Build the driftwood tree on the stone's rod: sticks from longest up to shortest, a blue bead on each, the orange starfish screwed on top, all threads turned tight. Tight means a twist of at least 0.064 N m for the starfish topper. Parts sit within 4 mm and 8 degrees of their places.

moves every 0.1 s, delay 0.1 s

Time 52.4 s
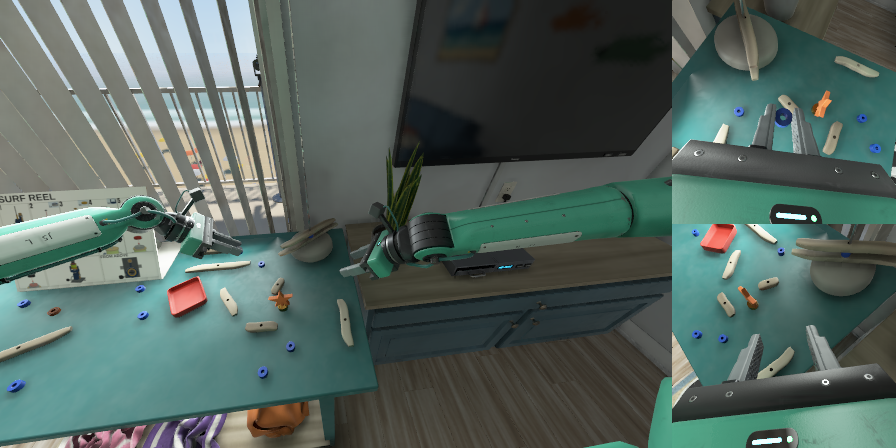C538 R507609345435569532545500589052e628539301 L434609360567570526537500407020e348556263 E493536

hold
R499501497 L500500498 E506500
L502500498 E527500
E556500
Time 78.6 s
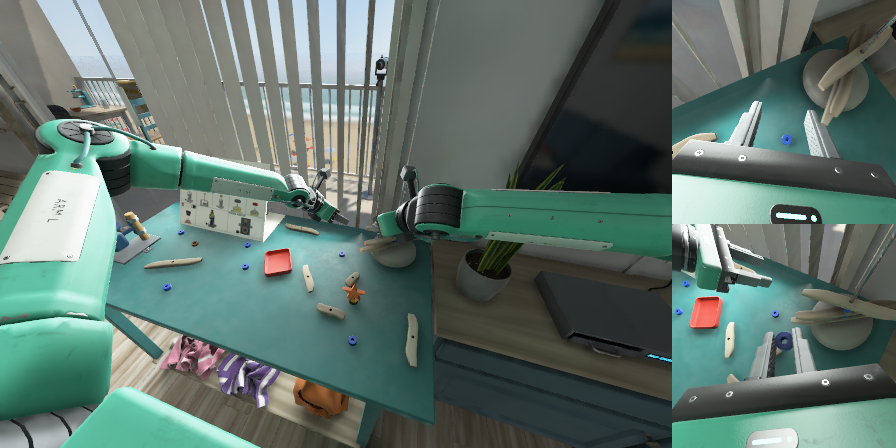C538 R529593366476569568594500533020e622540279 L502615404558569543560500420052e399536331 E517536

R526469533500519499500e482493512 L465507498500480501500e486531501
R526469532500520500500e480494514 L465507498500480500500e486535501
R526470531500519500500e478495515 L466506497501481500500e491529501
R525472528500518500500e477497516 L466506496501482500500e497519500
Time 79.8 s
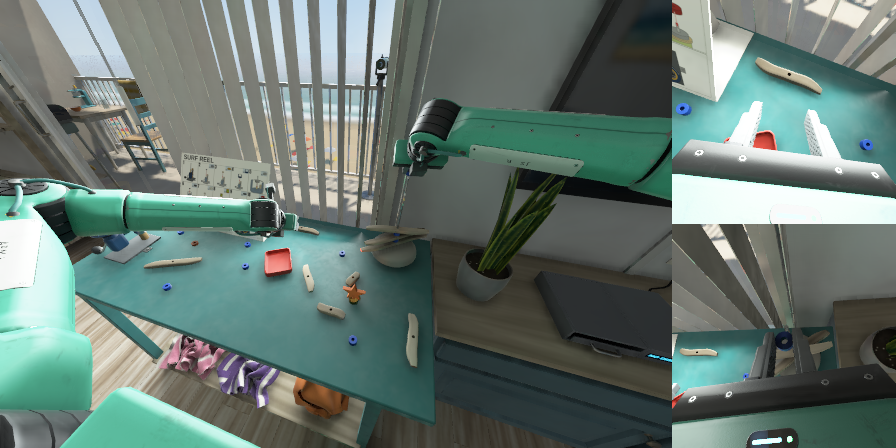C538 R550569392513570571598500482020e609526283 L454622402503569572600500497052e372555318 E517536

L465506495500481500500e510502509
L465506495500481501500
L464506495500481501500
L465505494500482501500
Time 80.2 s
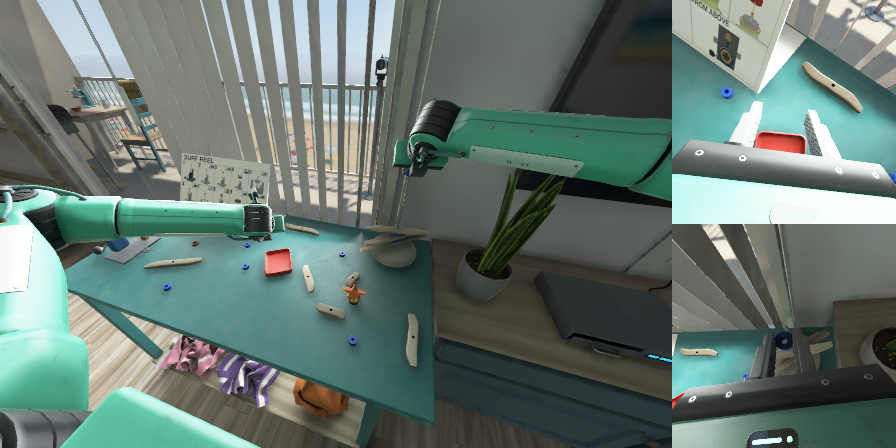C538 R550569392513570571598500482020e609526283 L439625401483569570597500524052e369556316 E517536

L464505493500481501500
L465505494501481500500e510502510
L466505494501481500500
L465505493500481501500
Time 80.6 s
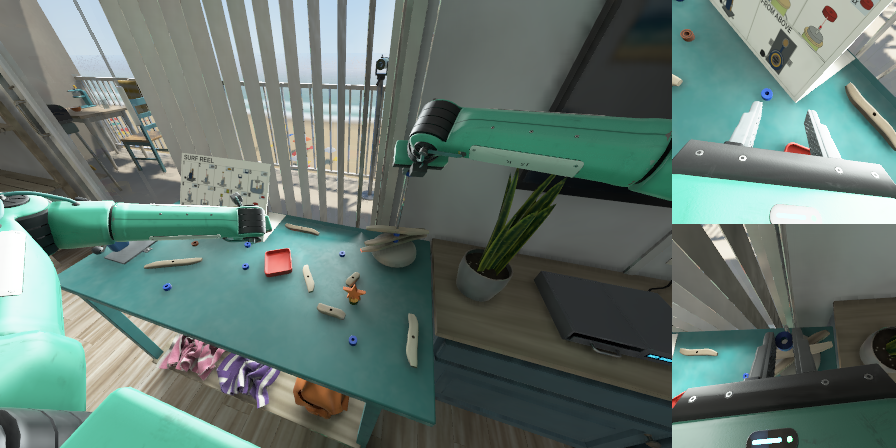C538 R550569392513570571598500482020e609526283 L425627399466569564588499548052e368557314 E517536

R500500498 L465505493500481500500
L465505493500481500500
L465506492500481501500
L466506492500481501500e512502513
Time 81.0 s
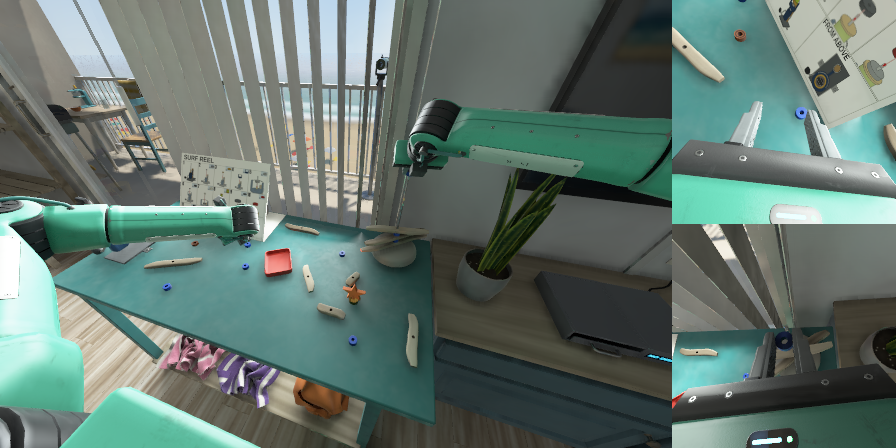C538 R550569392513570571598500482020e609526283 L408630396447569549568500573052e365559312 E517536

L467505492500482500500e512501513
L466504492500482500500e512504513
L466505492500481501500e513505514
L466505492500481500500e514503515
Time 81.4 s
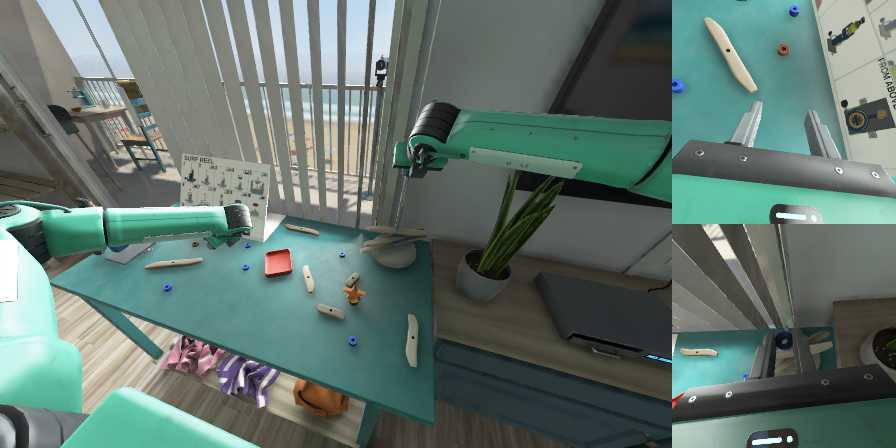C538 R550570392513570571598500482020e609527283 L395632394437569535549499587052e364560311 E517536

L467504492500481500500e514503515
L466504491500481501500
L468505491500482501500
L467505491500481500500
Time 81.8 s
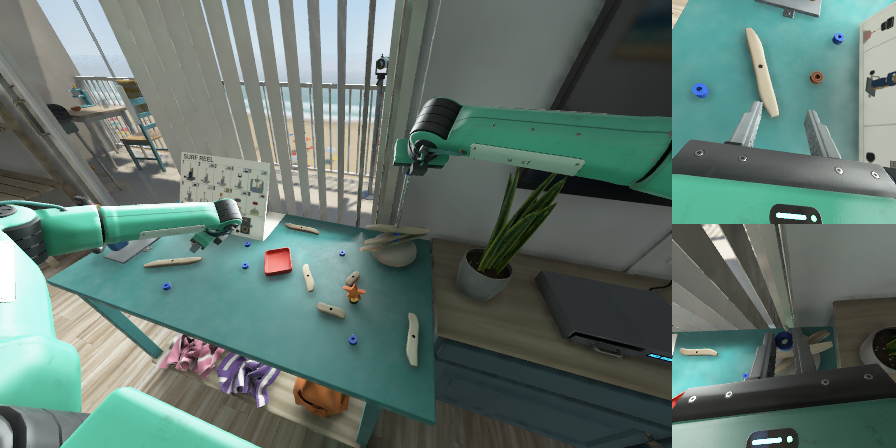C538 R550568392513570571598500482020e609526283 L380633391430569516522499598052e364560310 E517536

L468505491500482500500
L470504492500483500500
L474504493500485500500
L482503494500489500500
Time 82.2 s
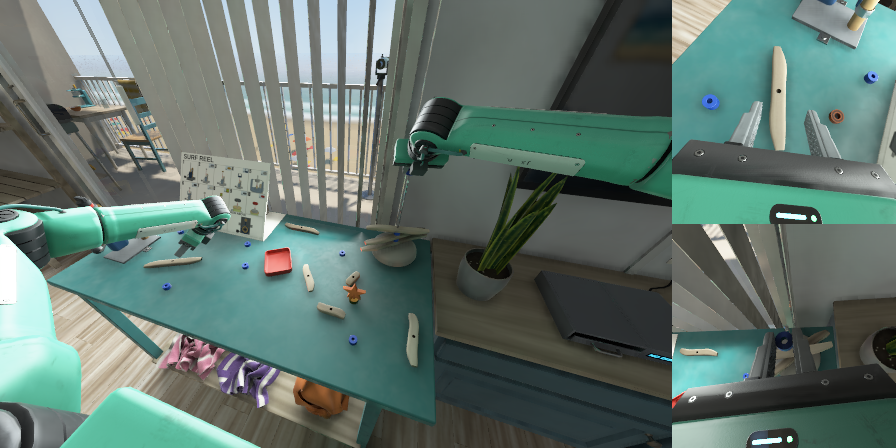C538 R550568392513570571598500482020e609526283 L367636389428570497495500600052e363562309 E517536

L489501495500493501500
L495500497500497501500
hold
L500499498
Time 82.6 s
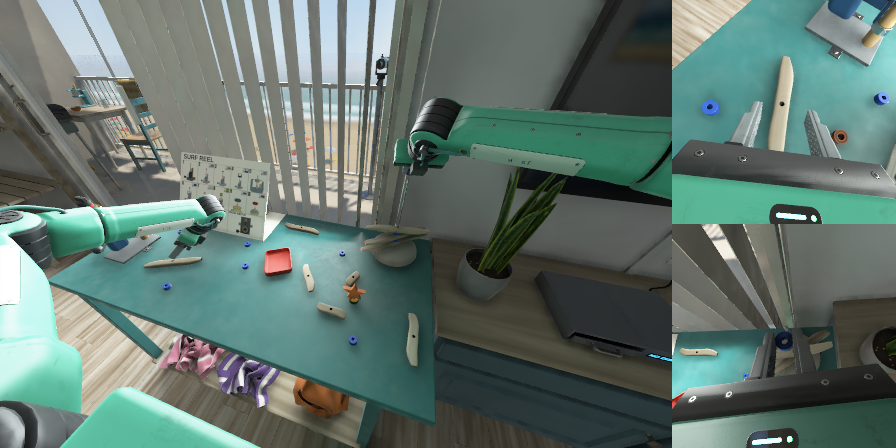C538 R550568392513570571598500482020e609526282 L363637388429569491486500599052e363563310 E517536

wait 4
R500499498 L499499498
hold
R500500497
hold
hold
